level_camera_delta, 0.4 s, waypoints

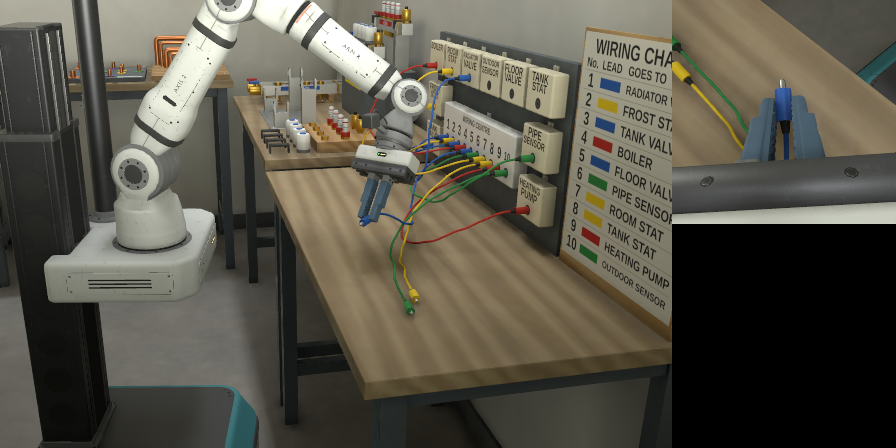R 62 420 1239, -31 82 -47, -83 0 55, 12. Base. Camera 526, 0 33 94, 100 0 0

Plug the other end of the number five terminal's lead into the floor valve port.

R516433526499447501488 B500500500
